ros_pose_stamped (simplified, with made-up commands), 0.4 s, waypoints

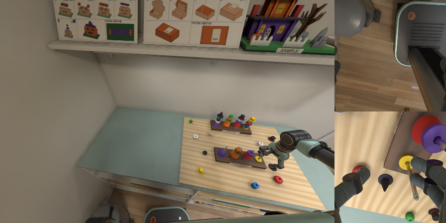R 357 -603 953, -1 -11 -99, 99 16 -2, 51, tips 0 -35 146, 12 34 147, -12 33 147. L 123 249 806, 0 0 -100, -1 -100 0, 126, tips 0 75 145, 12 -74 147, -12 -74 147. Base. Camera 130 -6 1614, 70 -4 -71, -5 -100 0
right_pose: {position: {x: 0.3572, y: -0.6027, z: 0.9530}, orientation: {x: 0.648, y: 0.759, z: -0.046, w: 0.035}}
right_gripper: {position: 0.0513}
right_thumb: {thumb_x: 0.0000, thumb_y: -0.0348, thumb_z: 0.1456}
right_index: {index_x: 0.0115, index_y: 0.0338, index_z: 0.1472}
right_middle: {middle_x: -0.0115, middle_y: 0.0334, middle_z: 0.1466}
left_pose: {position: {x: 0.1234, y: 0.2489, z: 0.8062}, orientation: {x: -1.000, y: 0.004, z: 0.000, w: 0.001}}
left_gripper: {position: 0.1261}
left_thumb: {thumb_x: 0.0000, thumb_y: 0.0751, thumb_z: 0.1454}
left_index: {index_x: 0.0115, index_y: -0.0741, index_z: 0.1465}
left_middle: {middle_x: -0.0115, middle_y: -0.0741, middle_z: 0.1465}
base: {forward: 0.0000, left: 0.0000, turn_left: 0.000}

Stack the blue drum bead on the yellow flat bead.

right_pose: {position: {x: 0.2969, y: -0.5508, z: 0.9239}, orientation: {x: 0.798, y: 0.588, z: -0.114, w: 0.064}}
right_thumb: {thumb_x: 0.0000, thumb_y: -0.0345, thumb_z: 0.1456}
right_index: {index_x: 0.0115, index_y: 0.0340, index_z: 0.1471}
right_middle: {middle_x: -0.0115, middle_y: 0.0336, middle_z: 0.1466}
left_pose: {position: {x: 0.1243, y: 0.2490, z: 0.8061}, orientation: {x: -1.000, y: 0.004, z: 0.000, w: 0.001}}
base: {forward: -0.0001, left: 0.0000, turn_left: 0.000}
